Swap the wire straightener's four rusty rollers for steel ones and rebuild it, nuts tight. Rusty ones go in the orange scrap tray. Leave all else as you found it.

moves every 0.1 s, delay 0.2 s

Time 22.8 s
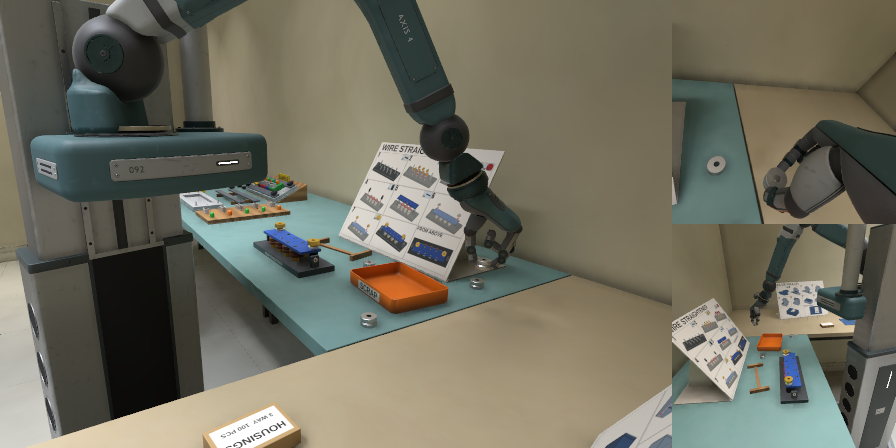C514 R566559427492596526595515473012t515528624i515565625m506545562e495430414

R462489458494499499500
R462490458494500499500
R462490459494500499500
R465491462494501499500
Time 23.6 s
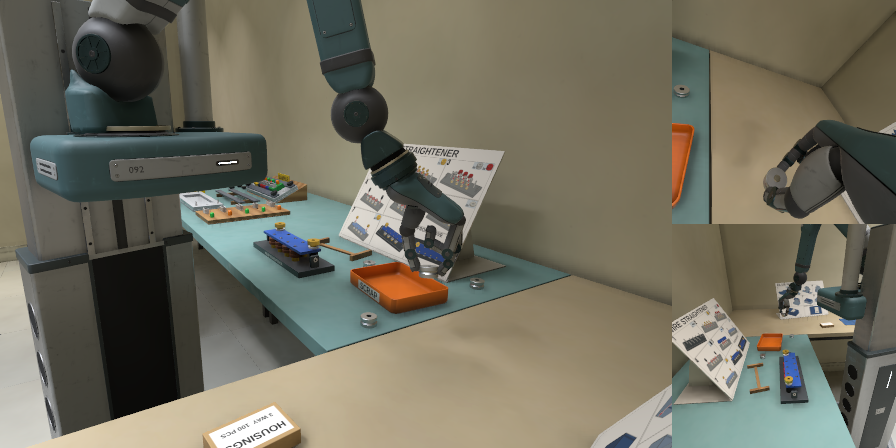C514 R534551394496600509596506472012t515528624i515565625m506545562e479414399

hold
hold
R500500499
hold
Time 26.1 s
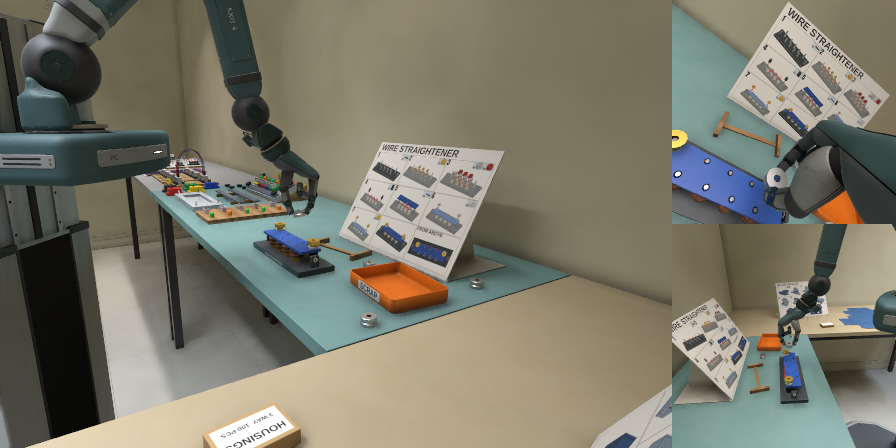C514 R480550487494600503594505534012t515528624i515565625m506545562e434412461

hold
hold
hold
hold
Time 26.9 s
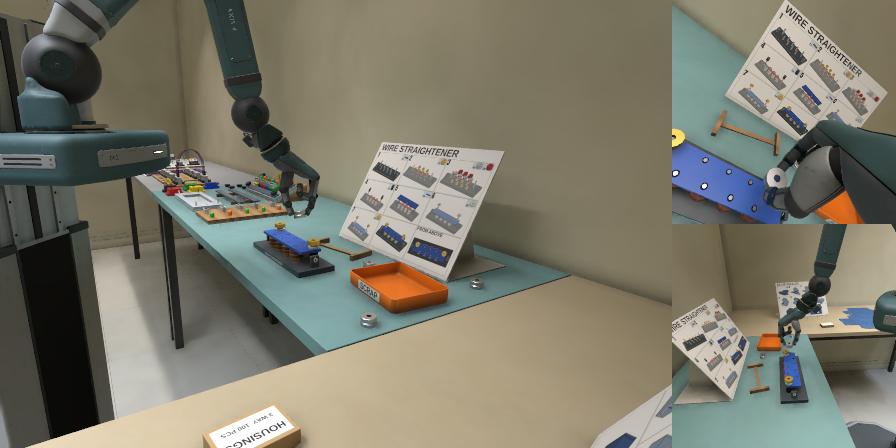C514 R481550485494600504595505531012t515528624i515565625m506545562e434412460

R511509460504517500500
R511510459504517500500
R512510459504517500500
R512509459503517500500
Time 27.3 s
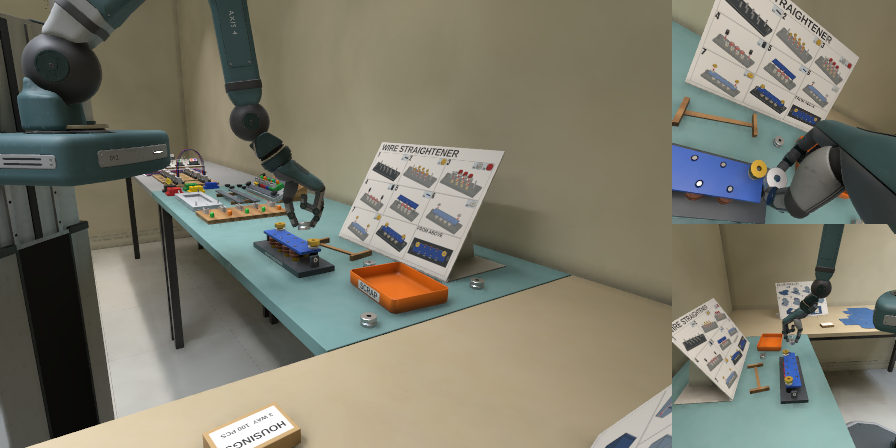C514 R485554470494599511599505509012t515528624i515565625m506545562e440414454

R512509458503517500500
R511510458503517499500
R511510458503517499500
R511512458503516499500
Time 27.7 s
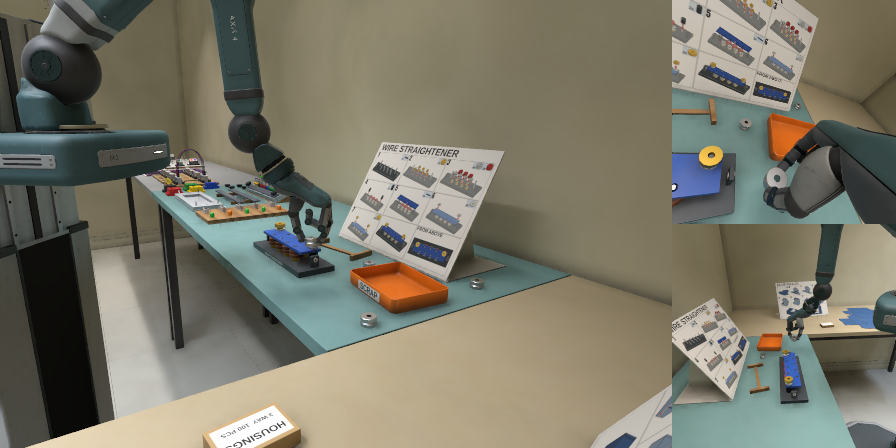C514 R490558454497598517599505484012t515528624i515565625m506545562e445418446

R510518461503515499500
R508525465502513499500
R506530476501508499500
R503531487500504499500
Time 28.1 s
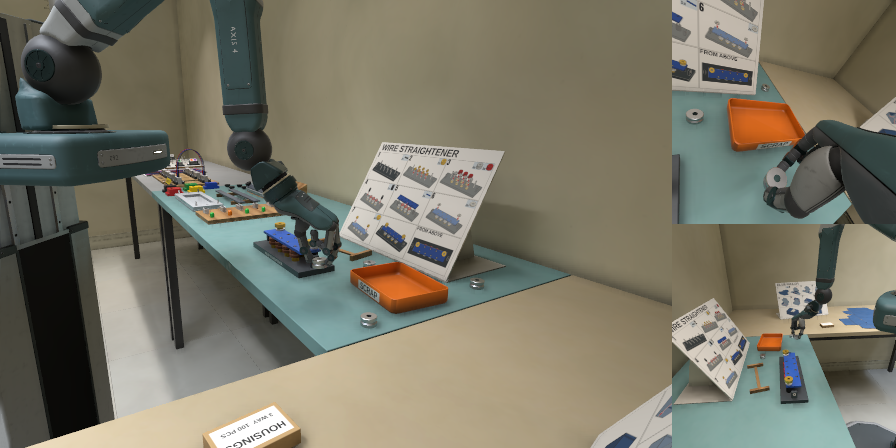C514 R494563440503598522593505465012t515528624i515565625m506545562e451424436

R500526494
R500518498500501500500t500508498i501490497
R500509499t500503499i500497499
Rt500499500i500501500
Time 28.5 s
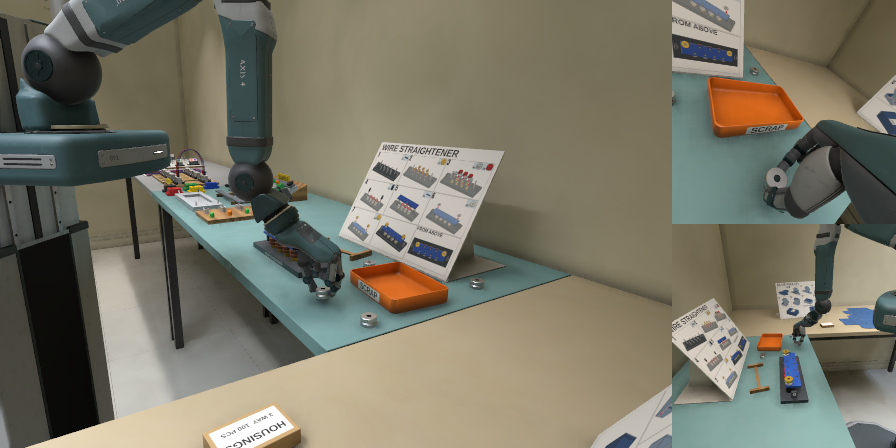C514 R496577433505597523590505458012t515528624i515565625m506545562e459436431

Rt500497500i500503500
Rt500497500i500503500
hold
Rm500499503
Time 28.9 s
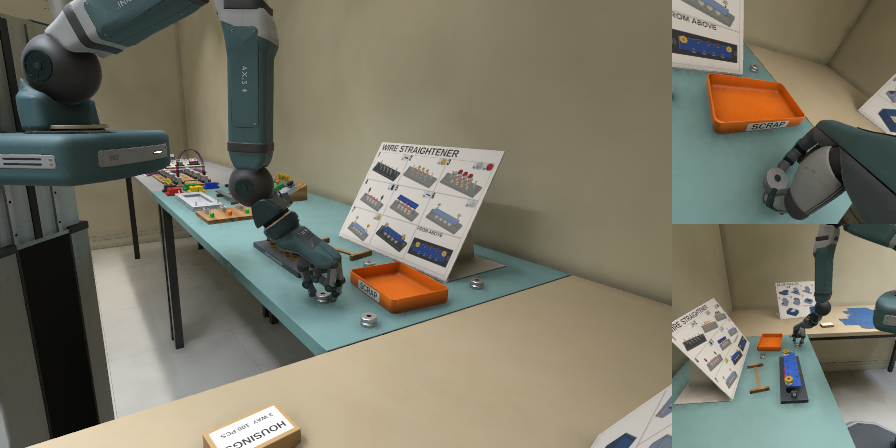C514 R496578433505597523590505457016t515526624i515568625m506545562e460438430

R500499500t500494500i500506500m500499507
R500491500m500499509
R500482500
R500472500m500500505
R500465501500499500500
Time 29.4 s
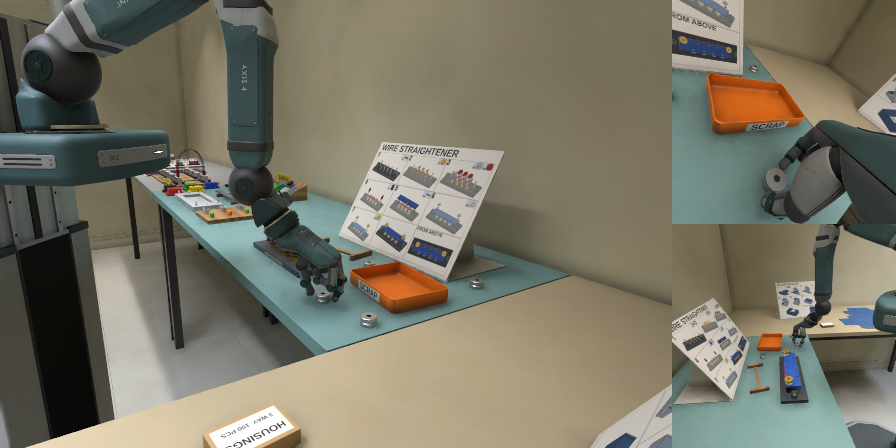C514 R496577433505597523590505457023t515521624i515573625m506543569e460437431

R499466507499497500500
R498472515498493500500
R497484524497489501500
R496495531496485501500
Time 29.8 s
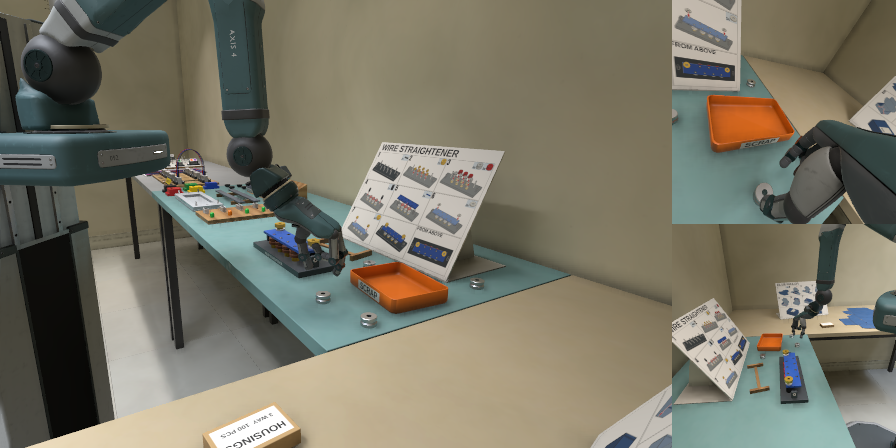C514 R495564434505597523591505459025t515519624i515575625m506543574e451425432

R496499535495483500500
R495500536495483500500
R494500536495483500500
R495500536495483500500
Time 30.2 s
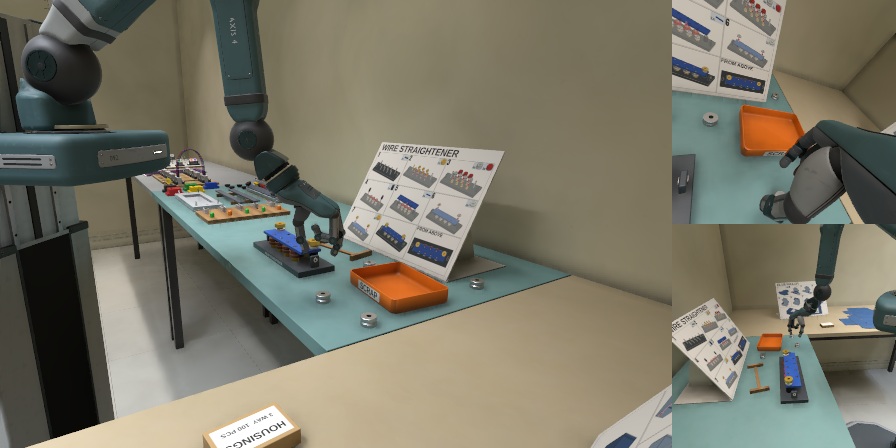C514 R494559445501599517597503478025t515519624i515575625m506543574e448421439

R495500537496484499500
R495500537496484499500
R494500536495483498500
R494500536496483498500
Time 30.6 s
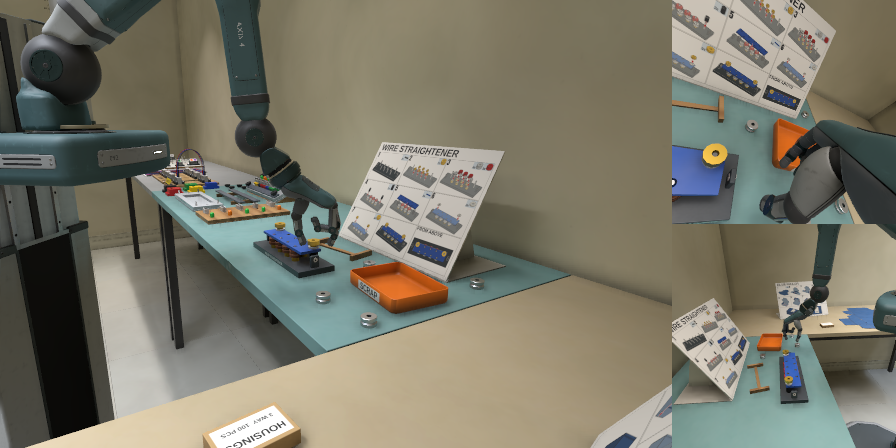C514 R492559460498600509600502502025t515519624i515575625m506543574e447420448

R494503534496485498500
R495507529497487498500
R496513518498492499500
R498516508
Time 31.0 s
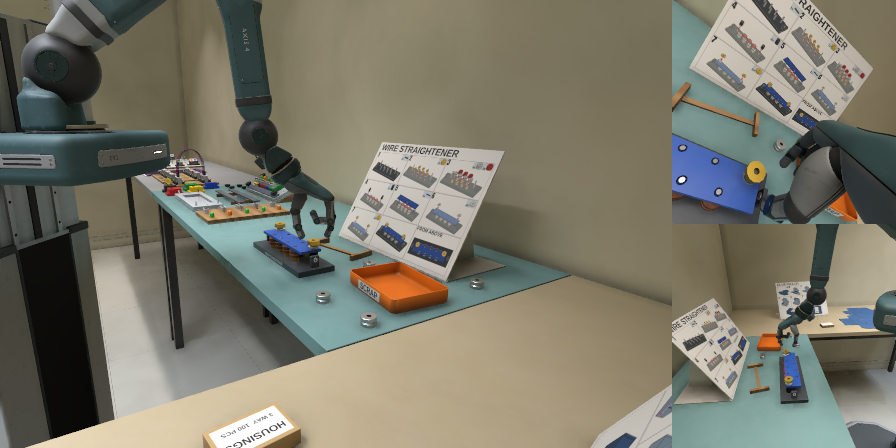C514 R490560474499600502597500526025t515519624i515575625m506543574e446421457

R500511502
hold
hold
hold
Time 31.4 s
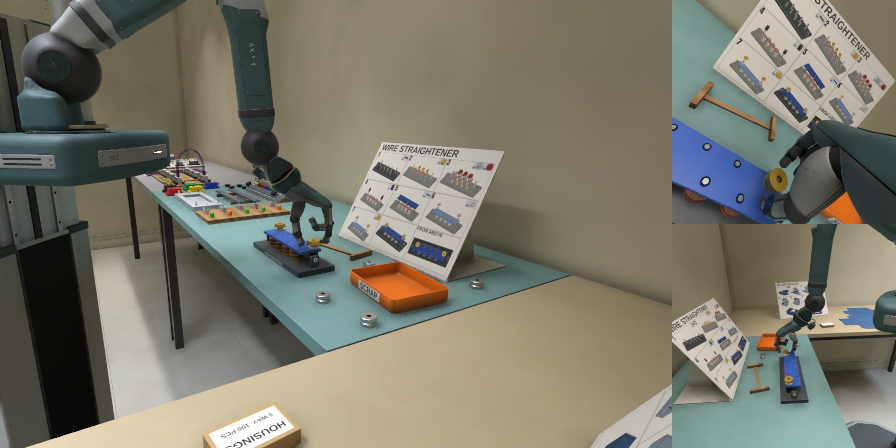C514 R489565478500600500595500533025t515519624i515575625m506543574e449426461

hold
hold
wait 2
R495501499
R490501498
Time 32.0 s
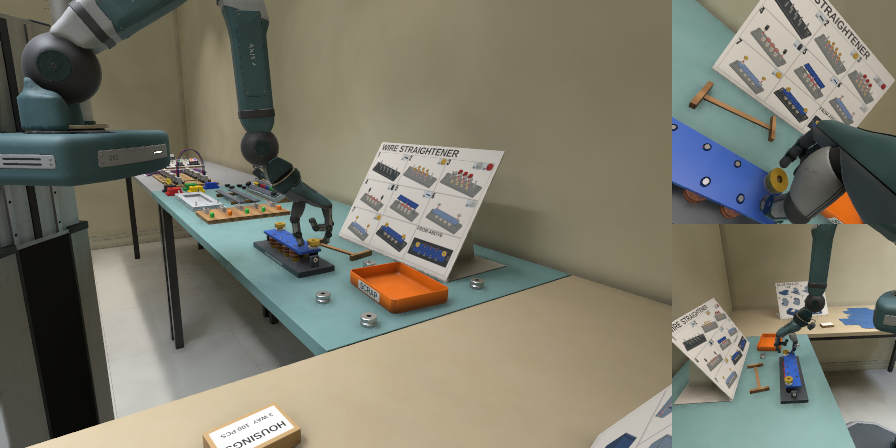C514 R489565478500600500595500532025t515519624i515575625m506543574e449426461

R488501500500499500500
R489500503500498500500
R488500504500498500500
R488500502500498500500i501495500
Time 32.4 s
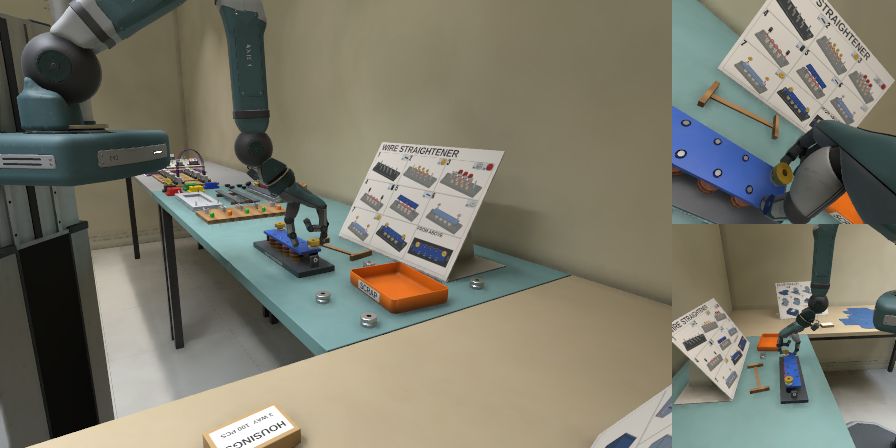C514 R486566478500600500594500533027t515519624i514579625m506543574e449426461

R488501499i501493500
R488501497i501491500
R489501494500501501500i500489499
R492501490i499489499
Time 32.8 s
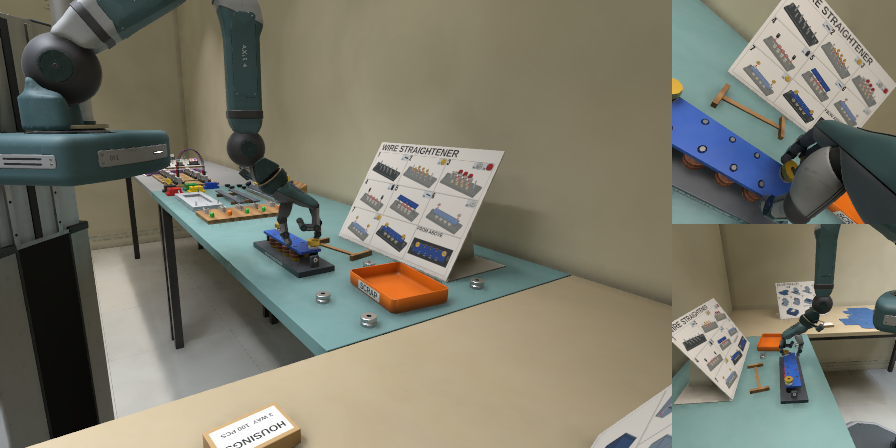C514 R482566479501600500593499535029t515519624i516582626m506543574e448425463

R496500488500502500500i498492499
R499500487500503500500i498496499
R502501488500504501500
R505501489500504501500i498503500
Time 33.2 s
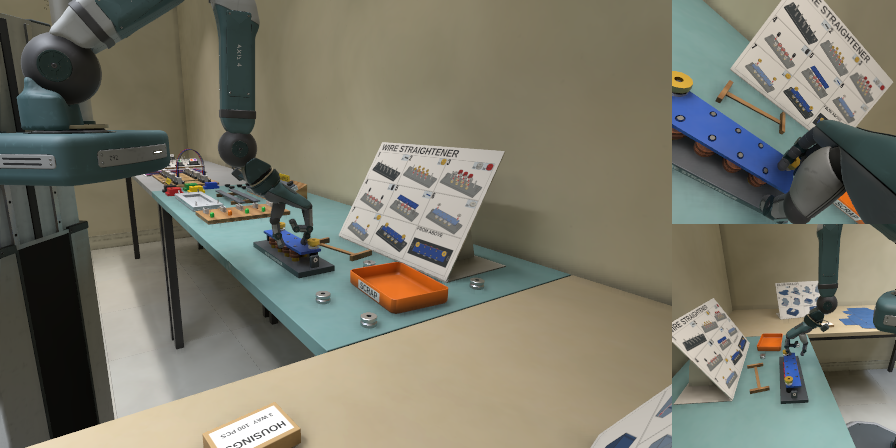C514 R478565476501600500594500534023t515518624i516568625m506543574e448425462

R508501492500503500500i498505501
R510501494500502500500i498507501
R511500496i499509501
R513500499500501500500i499511501
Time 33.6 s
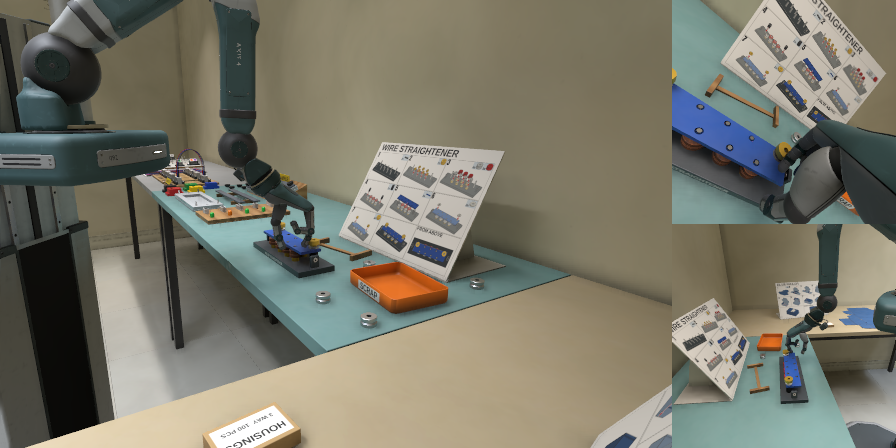C514 R480566473500600500595500530021t515519624i515567624m506543574e449425459

R513501503i499512501
R511501507i500513501
R508500509500498500500i500510501
R505500511i501505500
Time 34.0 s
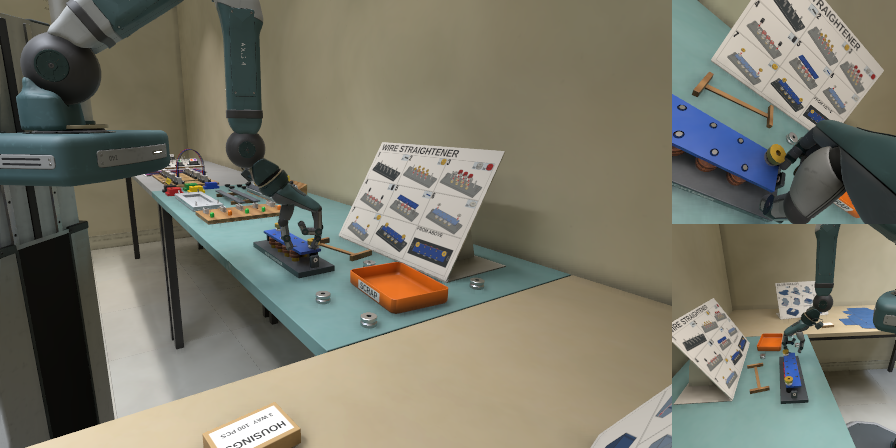C514 R484566472500600500596500528025t515519624i514574625m506543574e449425458

R501500511500497500500
R499500510500497500500i501496500
R496500509500497500500i501494500
R493500507500498500500i501493500
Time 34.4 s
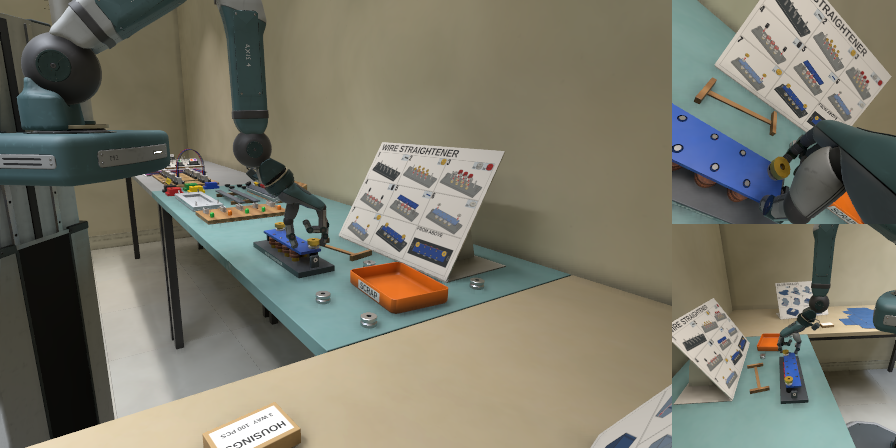C514 R486566477500600500595500532029t515518624i514582625m506543574e449426460

R490500504500498500500i500494500
R489500501i500493500
R488500498i500491499
R488500496i501489499
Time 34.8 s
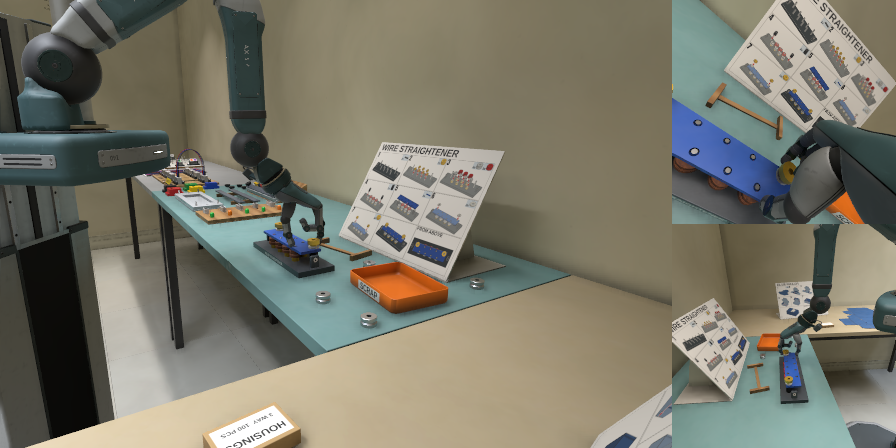C514 R483566479500600500594500535029t515518624i515581626m506543574e448425462

R489500492i500488499
R492501489500502501500i499489499
R497501487500503500500
R501500487500503500500
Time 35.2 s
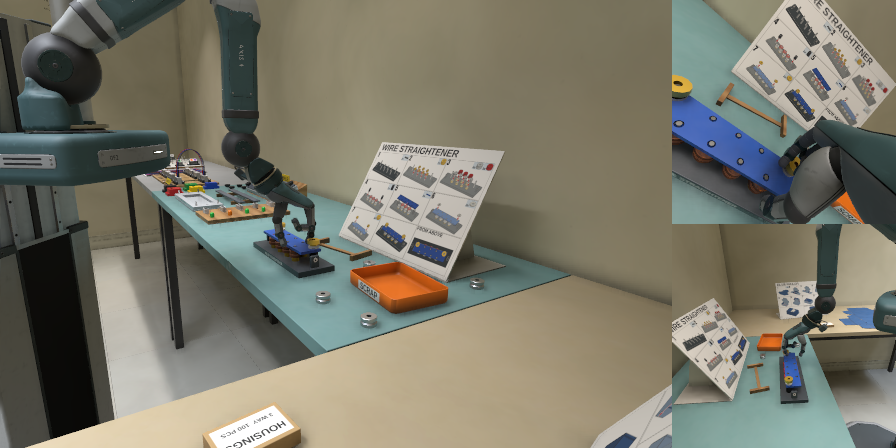C514 R479566478500600500594500535025t515518624i517573625m506543574e448425463

R503500489500503500500i498502500
R505501490500503500500i498505500
R508501492500503501500i498507500
R510501494500503501500i499508501
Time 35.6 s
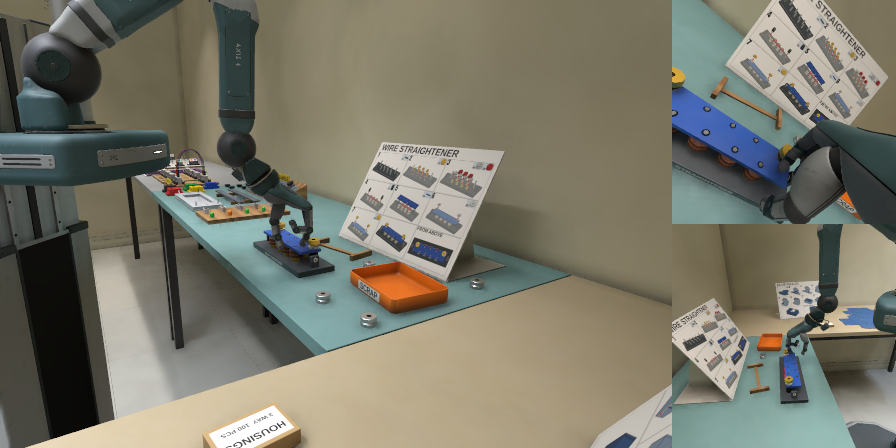C514 R479565474500600500595500532021t515518624i516566624m506543574e448425460

R512501497i499510501
R513501500i499512502
R513501504i499514502
R511501508500499500500i500513501
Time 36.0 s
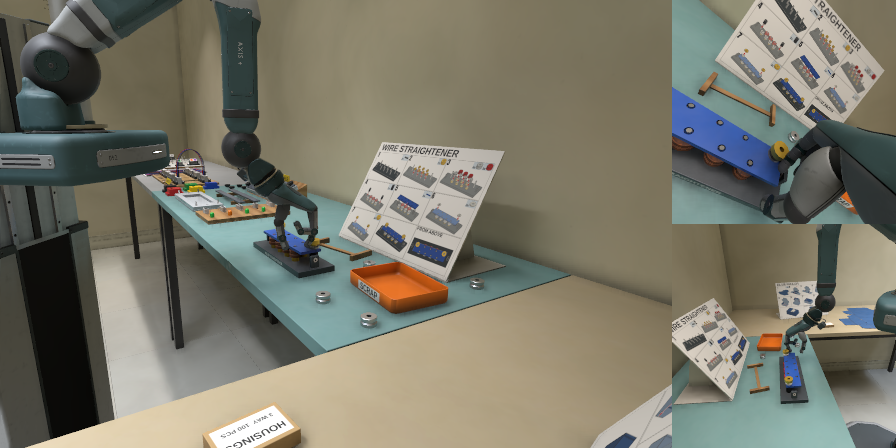C514 R482565472500600500596500529021t515519624i515567624m506543574e449425458

R508500510500498500500i501509500
R503500510500497500500
R500499510500497500500i501498500
R498499510500497500500i500494500
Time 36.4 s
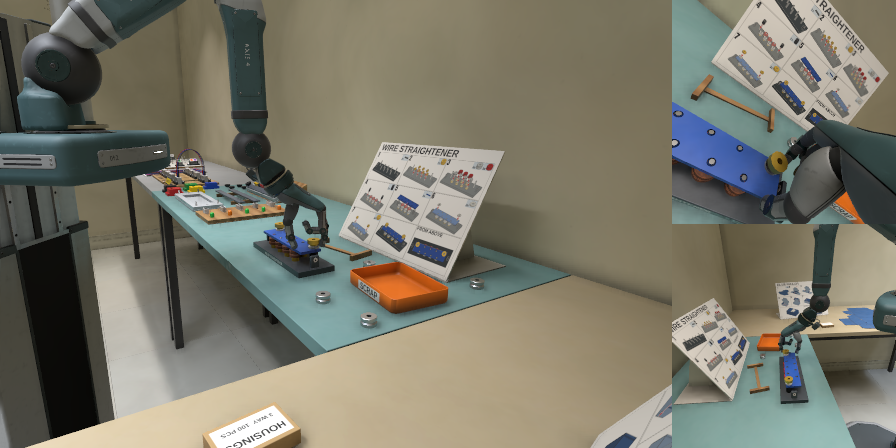C514 R486566475500600500595500530029t515519624i515581625m506543574e449426459

R495500509i500493500
R492500506500498500500i500494500
R489500503500498500500i501494500
R488500500i501492499
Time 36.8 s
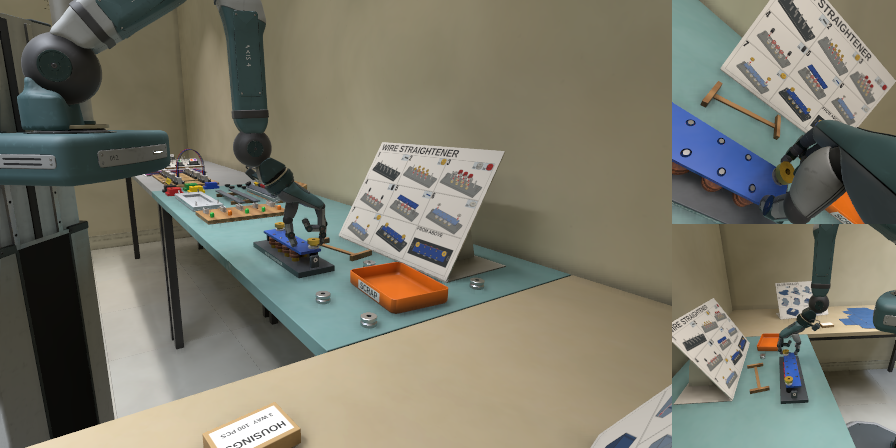C514 R485566479500600500594500533028t515518624i515579626m506543574e449425462

R488500497i501491499
R489500494i500489499
R491500491500501500500
R493500488500502500500i499490499
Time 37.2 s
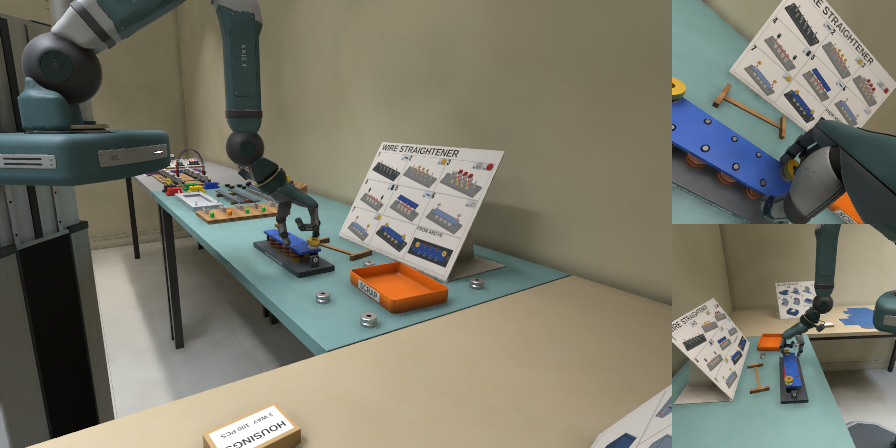C514 R481565479500600500593500536028t515518624i516579626m506543574e448425463

R497501486500503500500
R501501487500504501500i498497499
R504501489500504501500i498502500
R506501491500503500500i498505500
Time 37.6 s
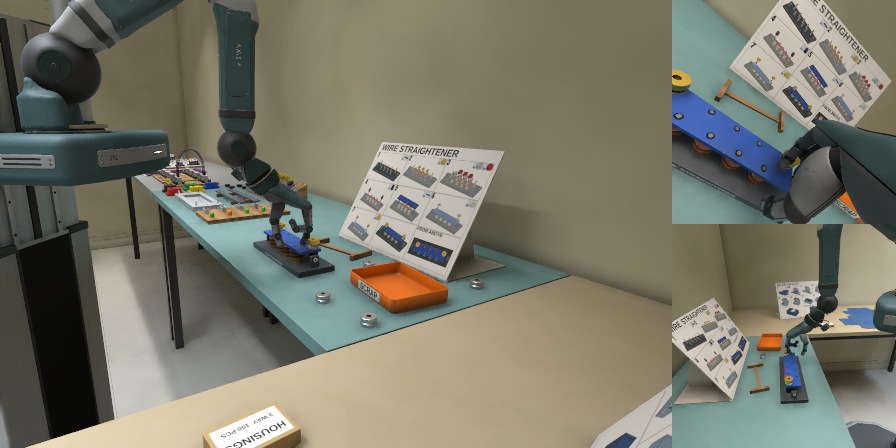C514 R478565476501600500594500534022t515518624i516567625m506543574e448425462

R505501494500502500500i498507501
Ri498509501
Ri498510501
Ri499511501
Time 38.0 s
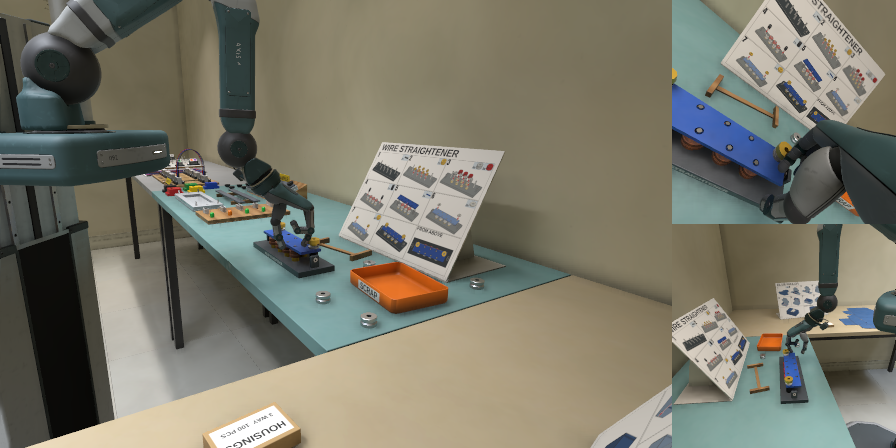C514 R480565473500600500595500530021t515519624i515567624m506543574e449425459

Ri499512501
Ri499513501
Ri499514501
R506501499i500514501
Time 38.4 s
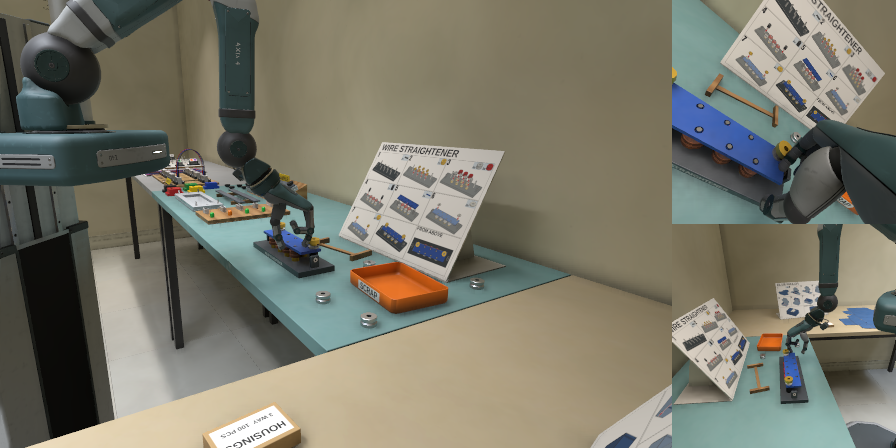C514 R479565473500600500595500530023t515519624i515569624m506543574e449425459

R511501499500501500500i500515501
R514501500i500515501
R516501503500501500500i500516501
R513501506i501512500
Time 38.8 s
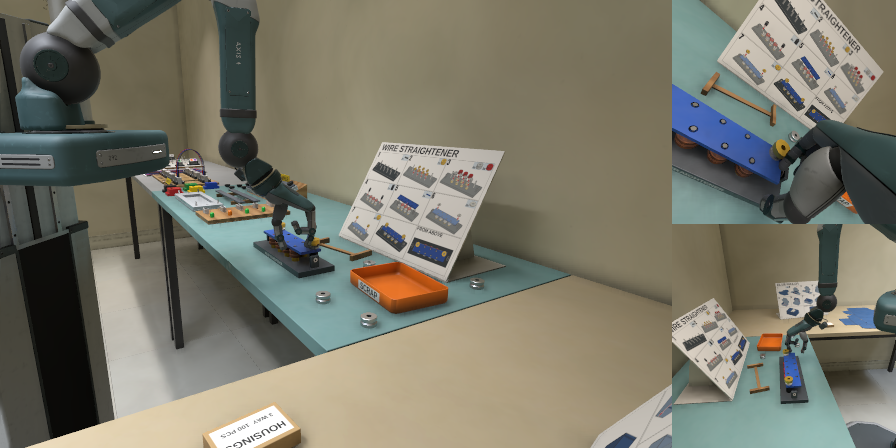C514 R481565472500600500596500529024t515519624i515572625m506543574e449425459

R509500507500499501500
R506499507500498500500i500494500
R504500509500498500500i500490500
R501500509500498500500i500490500
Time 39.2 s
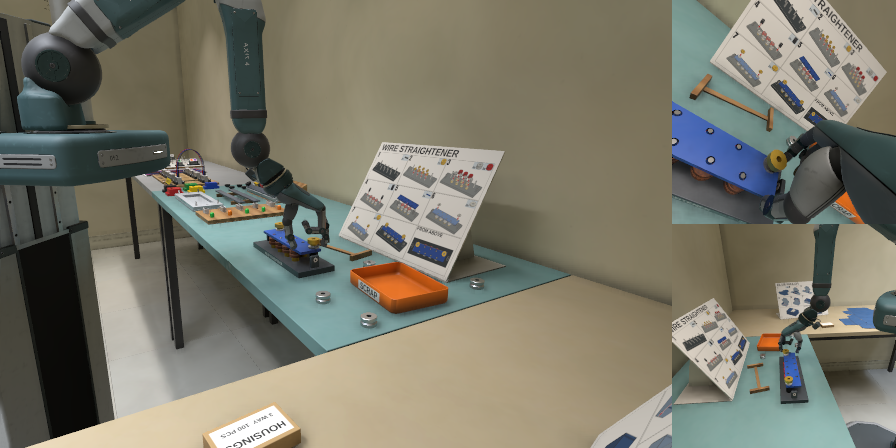C514 R486565474500600500596500529031t515519624i515586625m506543574e449425459

R497500509500497500500
R494500508500497500500
R491500507500498500500i500496500
R490500504500498500500
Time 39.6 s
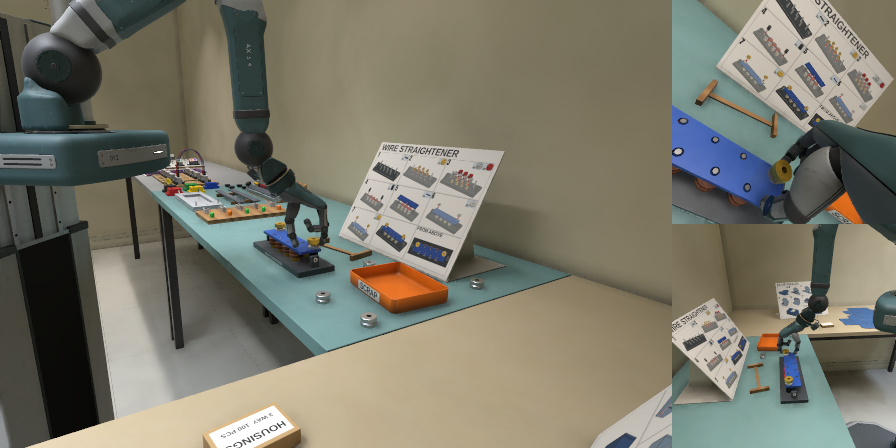C514 R486566478500600500594500533027t515518624i515578626m506543574e449425461

R488499501i501494499
R488500498i501492499
R488500495i501490499
R490500492500501500500i500488499
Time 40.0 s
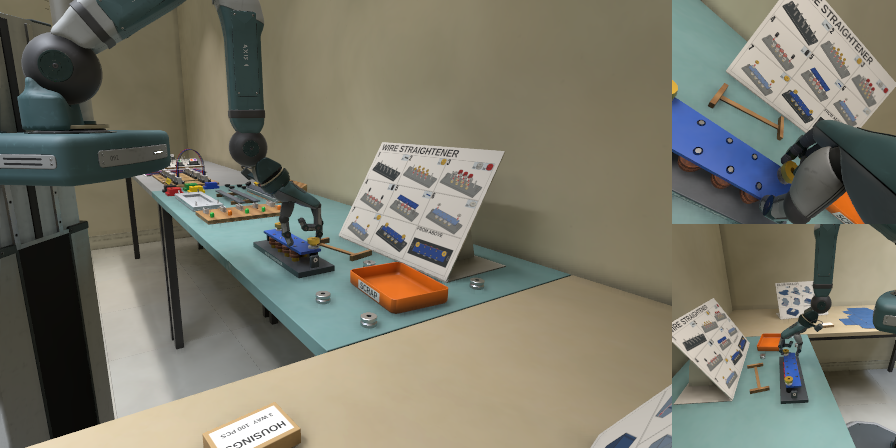C514 R483565479500600500594500535029t515518624i515581626m506543574e448425462

R493500488500502500500i499488498
R497500486500503500500
R501500487500504500500i498499500
R505501489500504501500i498504501
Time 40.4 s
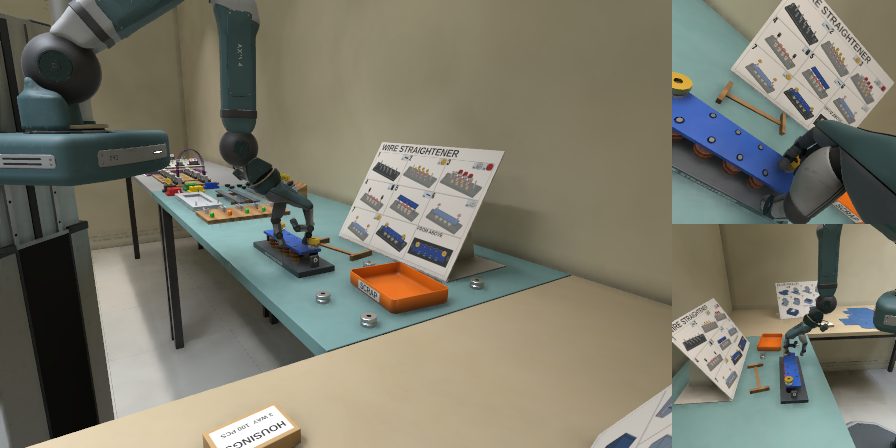C514 R479565477500600500594500534023t515519624i517569624m506543574e448425462

R507501491500503501500i498507501
R509501493500503500500i498509501
R511501495i498511501
R513501497i498514502
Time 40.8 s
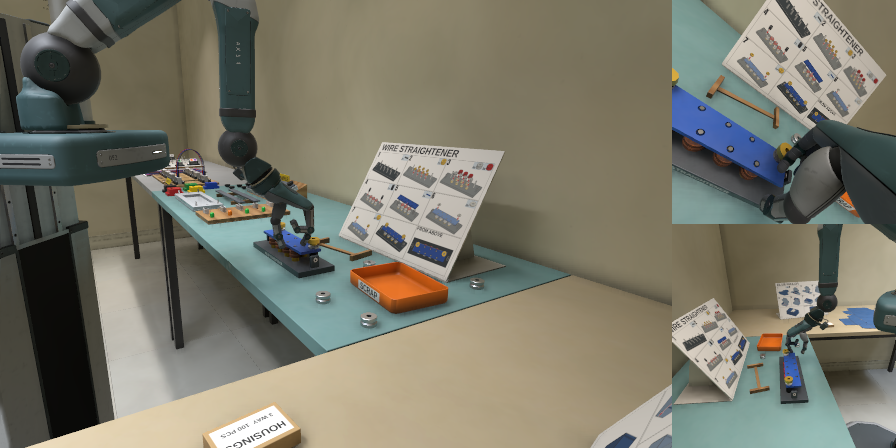C514 R480565473500600500595500531021t515519624i516565624m506543574e448424460

R514501501500501500500i498516502
R513501505i499516502
R510501507500499501500i500511500
R507500509500498500500i501505500
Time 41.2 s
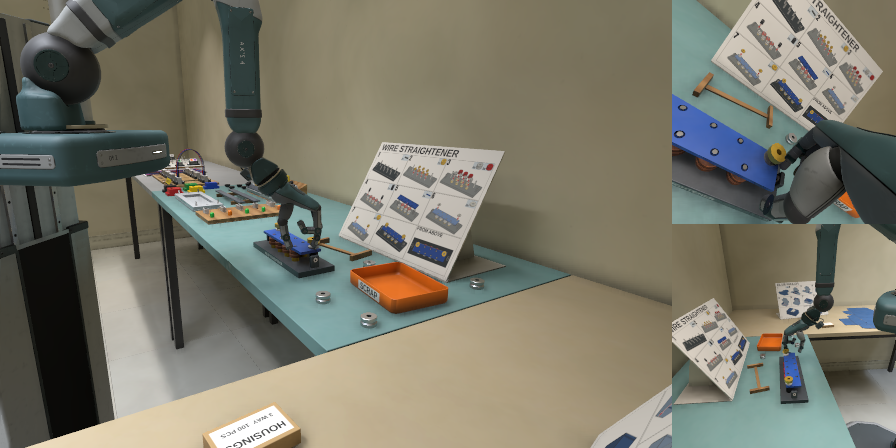C514 R484565472500600500596500528026t515519624i514576626m506543574e449425458

R503499509500498500500i501497500
R500499509500497500500i501493500
R497500510500497500500i501493500
R494500508500498500500
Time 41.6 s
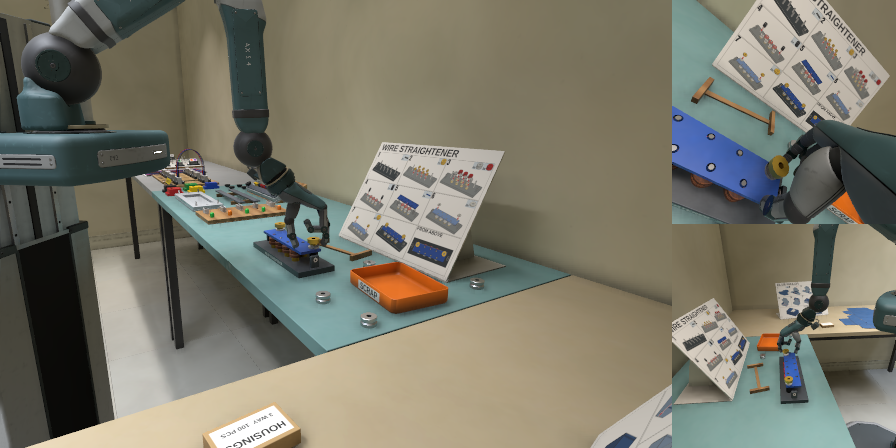C514 R487565476500600500595500531029t515518624i515581626m506543574e449425460

R492500505500498500500i500496500
R490500503500498500500
R488500501i501494499
R488500498i501492499
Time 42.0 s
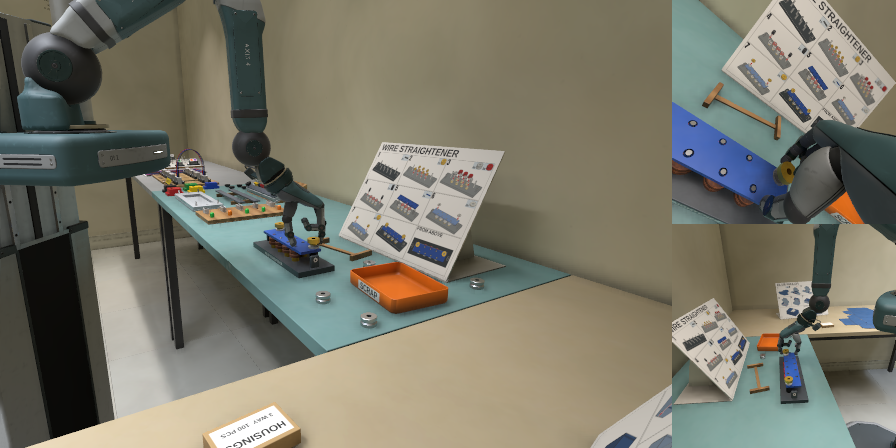C514 R484565479500600500594500534028t515518624i515580626m506543574e448425462

R488500495i501490499
R491500491500501500500i500489499
R493500488500502500500i499489498
R498500486500503501500i498492499
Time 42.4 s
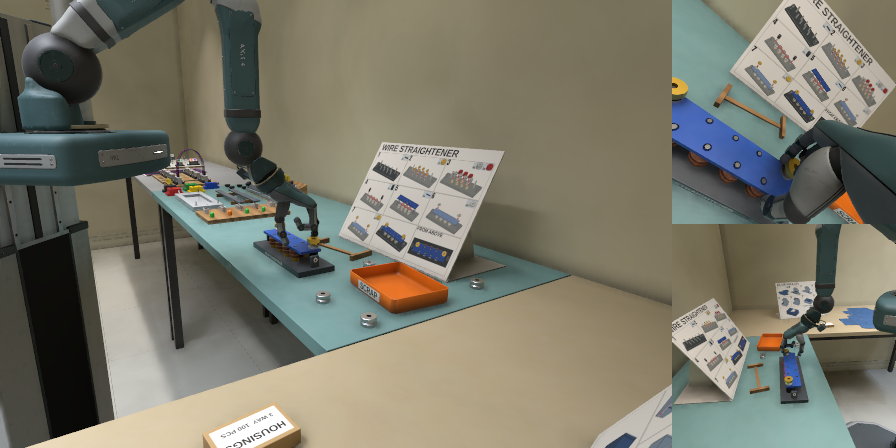C514 R480565479500600500593500535028t515518624i517578626m506543574e448425463

R502500487500504501500i498498500
R504501489500504500500i498503500
R507501491500503500500i497506501
R509501493i497508501
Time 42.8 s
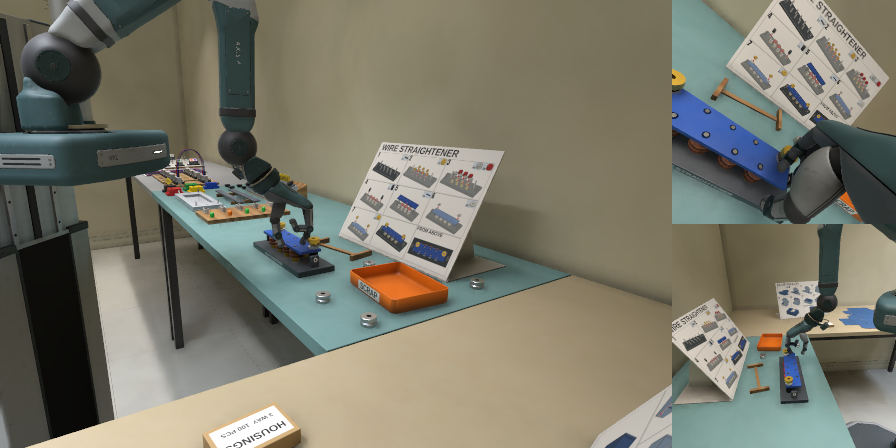C514 R479565475500600500595500532021t515518624i516566624m506543574e448424461

R511501495500502500500i498510501
R513501498i498512501
R514501502i498514501
R510501503i499514501
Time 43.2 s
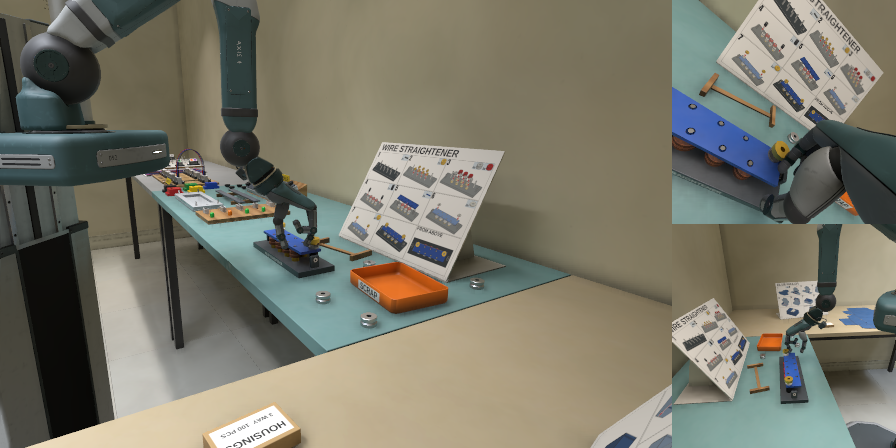C514 R482565472500600500596500529021t515519624i515566624m506543574e449424458

Ri500510501
hold
Ri501500501
R501500500i501495500
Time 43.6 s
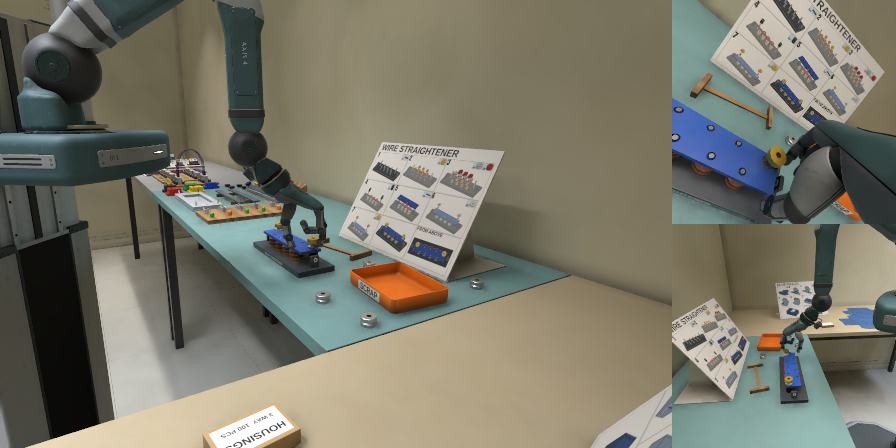C514 R485565473500600500596500529029t515519624i514582625m506543574e449425458

Ri501493500
hold
R500500501i501495499
R502499504i501495499
R503499508500499500500i501495499
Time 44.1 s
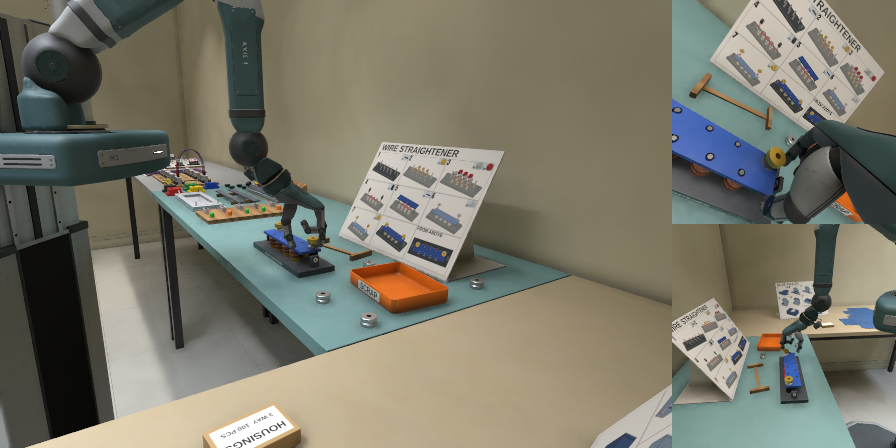C514 R485565473500600500596500529028t515518624i515578626m506543574e449425458

R502499511500497500500
R499499512500497500500i501496500
R496500511500497500500i501495500
R493500509500497500500
